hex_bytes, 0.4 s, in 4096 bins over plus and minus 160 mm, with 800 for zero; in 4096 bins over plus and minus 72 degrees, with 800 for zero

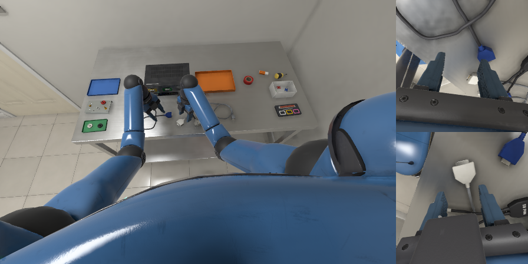R -70 723 436, -14 98 -13, -67 0 74, 54. L -217 716 437, 26 96 -11, 60 -8 80, 54. Camera 1629, 0 91 42, 100 0 0

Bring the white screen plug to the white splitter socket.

8A388B8258158147CA6CF7C082581C8127D78586CF
